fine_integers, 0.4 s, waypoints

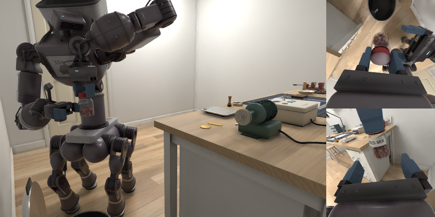R 525 179 823, 20 98 0, 98 -20 -1, 94. L 540 244 897, 0 0 -100, -24 -97 0, 44. Camera 1246 644 1005, -97 -13 -22, -13 99 -1
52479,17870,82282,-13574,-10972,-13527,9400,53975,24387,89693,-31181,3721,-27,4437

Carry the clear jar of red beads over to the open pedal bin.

52454,17851,82314,-13565,-10981,-13528,9400,54218,23653,89435,-31158,4060,-50,3440
